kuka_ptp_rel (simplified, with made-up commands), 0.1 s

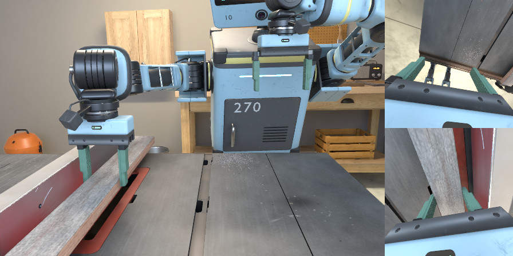R joints 116 37 -82 46 84 -98 13, 645 -411 1013, 0 -2 -100, -7 -100 2, 60. L joints 140 9 -88 87 -64 97 -100, 432 -21 1162, 0 0 -100, 0 -100 0, 110. Torso joints 434. Camera 1226 -232 1237, -98 -1 -22, -1 100 -3

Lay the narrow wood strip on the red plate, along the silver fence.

R: PTP_REL {A1 -0.56, A2 0.03, A3 0.06, A4 -0.05, A5 -0.14, A6 0.51, A7 -0.08}
R: GRIP(45.2)
L: PTP_REL {A1 -0.01, A2 -0.02, A3 -0.01, A4 -0.05, A5 -0.01, A6 0.01, A7 -0.03}
